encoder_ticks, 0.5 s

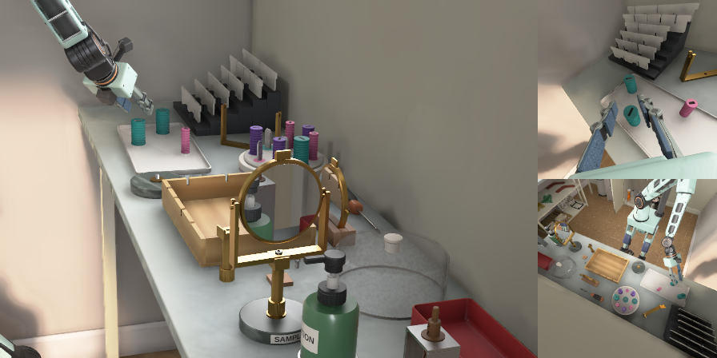R joints -72 36 -31 120 -36 -32 -141, 444 480 99, 45 66 -61, 83 -56 0, 45. Torso joints 301. Base. Camera 190 -1550 678, 26 90 -35, 96 -26 3
1233,2458,1699,3413,1644,1679,449,45,301,0,0,2048

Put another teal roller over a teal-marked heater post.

1233,2513,1697,3409,1683,1636,429,45,301,0,0,2048
